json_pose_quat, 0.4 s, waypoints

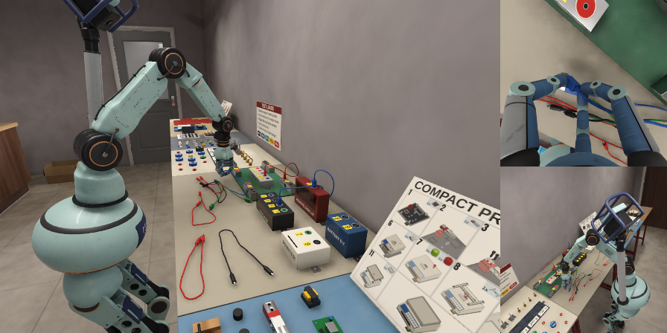R 427 268 50, 0 10 -99, 14 -99 -10, 15, tips 0 -37 145, 6 0 142, -4 0 141. Base. Camera 236 -915 499, 25 91 -33, 96 -27 -1
{"arm": {"position": [0.427, 0.268, 0.050], "rotation": [0.053, -0.996, -0.068, -0.002], "gripper": 0.015, "thumb": [0.000, -0.037, 0.145], "index": [0.006, 0.000, 0.142], "middle": [-0.004, 0.000, 0.141]}, "base": [0.000, 0.000, 0.000]}

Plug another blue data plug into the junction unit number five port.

{"arm": {"position": [0.427, 0.268, 0.060], "rotation": [0.051, -0.996, -0.068, -0.001], "gripper": 0.014, "thumb": [0.000, -0.036, 0.145], "index": [-0.004, -0.002, 0.136], "middle": [0.005, -0.002, 0.136]}}
